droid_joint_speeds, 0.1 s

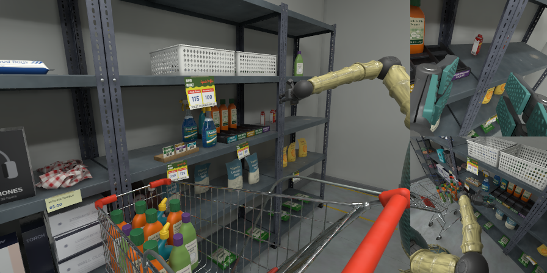R joints 159 53 34 125 -130 -103 107, 671 -486 628, 51 -83 -25, -85 -52 0, 57. Torso joints 522. Base. Camera 351 900 709, 53 -82 -21, -85 -53 -4

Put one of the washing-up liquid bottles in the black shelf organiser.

[0.00, 0.00, 0.00, 0.00, 0.00, 0.00, 0.00, 0.49, 0.000, 0.000, 0.000, 0.01]
